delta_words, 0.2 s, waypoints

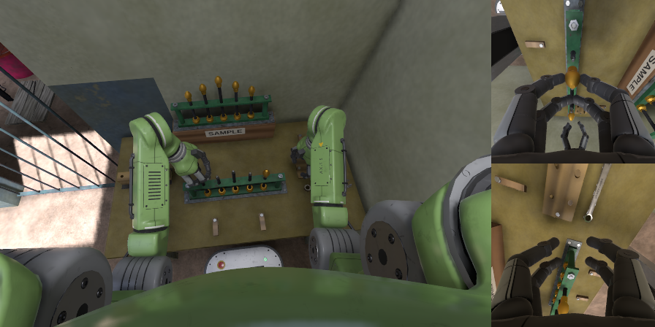R 205 727 341, -1 100 -1, 41 0 -91, 40, tips 18 -28 147, 18 28 146, -18 28 146, -18 -28 146. L -136 664 286, 29 96 3, -11 0 99, 19, tips 18 16 147, 18 -19 146, -18 -6 142, -18 6 142. Base. Camera 887, 0 90 43, 100 0 0

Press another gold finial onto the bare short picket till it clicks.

R right 0 close 1i500500500m500499500r500499500 L down 7 near 1 tipaway 0 close 15t500485494i500521492m500508496r500492496 B500500500
